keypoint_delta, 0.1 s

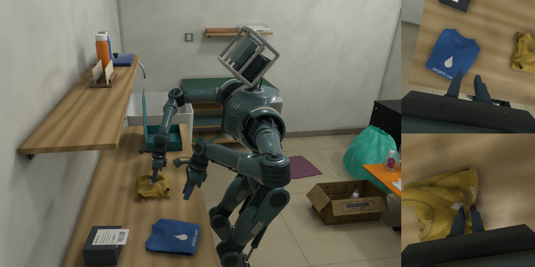R -229 843 1291, -20 97 -12, -13 10 99, 14. L -54 708 979, -34 94 -4, -13 0 99, 28. Base. Camera 866, 0 42 91, 100 0 0

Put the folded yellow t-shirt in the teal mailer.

R501501496499502509501500495 L500500500 B500500500
